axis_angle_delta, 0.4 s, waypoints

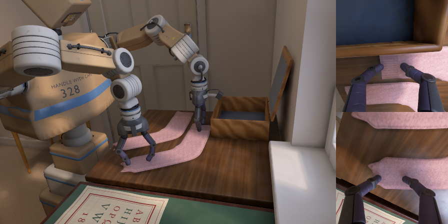R 405 -126 24, 0 0 -100, 79 62 0, 48, tips 0 -33 146, 0 31 147. L 516 156 22, 0 0 -100, 10 -100 0, 38, tips 0 27 146, 0 -27 147. Base. Camera 816 -663 457, -43 81 -39, 90 43 -10

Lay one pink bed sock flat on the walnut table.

right position: 0.0 0.0 -0.8; rotation: 0.56 -0.82 0.09 0.3; gripper: 4.8; thumb: 0.0 0.0 0.0; index: 0.0 0.0 0.0
left position: -0.1 0.0 -0.8; rotation: -0.51 -0.85 -0.13 0.1; gripper: 3.8; thumb: 0.0 0.0 0.0; index: 0.0 0.0 0.0
base: 0.0 0.0 0.0
